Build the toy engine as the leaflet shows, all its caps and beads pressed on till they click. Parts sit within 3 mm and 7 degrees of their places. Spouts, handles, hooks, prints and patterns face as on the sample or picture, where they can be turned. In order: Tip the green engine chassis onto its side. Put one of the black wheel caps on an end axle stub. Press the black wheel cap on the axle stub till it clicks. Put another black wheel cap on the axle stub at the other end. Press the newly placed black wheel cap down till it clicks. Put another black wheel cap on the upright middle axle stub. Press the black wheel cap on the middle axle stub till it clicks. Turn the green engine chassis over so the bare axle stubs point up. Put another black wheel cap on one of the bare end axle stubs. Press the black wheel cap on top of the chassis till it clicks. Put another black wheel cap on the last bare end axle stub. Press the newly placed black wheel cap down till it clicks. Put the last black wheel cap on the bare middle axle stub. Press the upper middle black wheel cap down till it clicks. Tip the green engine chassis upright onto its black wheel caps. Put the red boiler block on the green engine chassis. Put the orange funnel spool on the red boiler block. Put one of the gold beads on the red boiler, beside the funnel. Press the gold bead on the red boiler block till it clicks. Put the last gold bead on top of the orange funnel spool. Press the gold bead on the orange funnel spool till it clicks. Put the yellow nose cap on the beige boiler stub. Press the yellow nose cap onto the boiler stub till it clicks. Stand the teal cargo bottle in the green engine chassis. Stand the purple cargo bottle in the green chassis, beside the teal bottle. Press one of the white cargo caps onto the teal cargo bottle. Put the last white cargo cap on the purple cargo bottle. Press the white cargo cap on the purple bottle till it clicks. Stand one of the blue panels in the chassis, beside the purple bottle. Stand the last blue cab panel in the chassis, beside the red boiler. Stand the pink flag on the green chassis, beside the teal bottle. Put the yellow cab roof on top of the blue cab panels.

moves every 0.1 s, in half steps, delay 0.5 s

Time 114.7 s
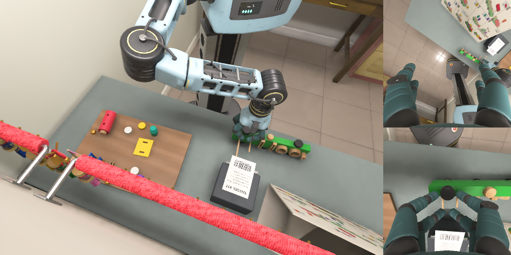C559 R549648333499600499597501475034t518476630i519526631m481516629r481484629e475579344 L631550322500600500403500476112t519566631i519434631m481434631r481566631e631523393

R500502500t500504500i500496500m500497500r500503500
R500504500t500503500i500496500
R501504502t500502499i500497498m500495498r500505498
R499504503t500501500i500498500m500499500r500501500
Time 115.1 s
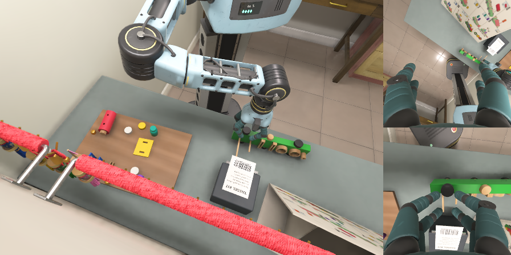C559 R549645333499600498597501475017t518484631i519517631m481513631r481487631e475578343 L631550322500600500403500476112t519566631i519434631m481434631r481566631e631523393

R499504503t500503499i500495498m500495498r500505498
R499510503t500505498i500492497m500492497r500508497
R499514503t500499501i500502501m500502501r500498501
R499518503i500502502m500503502r500497502
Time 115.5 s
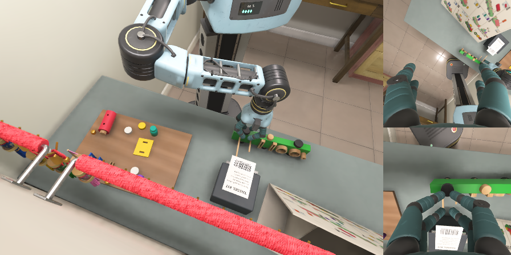C559 R549646333499600498597501475006t518490631i519511631m481510631r481490631e475578343 L631550322500600500403500476112t519566631i519434631m481434631r481566631e631523393

R501520502i500503502
R500524500i500503502
R498528501i500504502
R500528500t501497502
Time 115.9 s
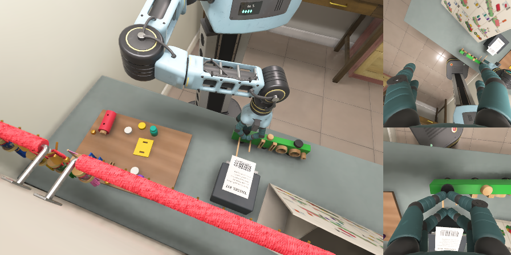C559 R549647333499600499597501475000t518493630i519507629m481507630r481493630e475579343 L631550322500600500403500476112t519566631i519434631m481434631r481566631e631523393

R498528501t501496502i500505503
R498528501
Rt501495503i500506504
Ri500507504
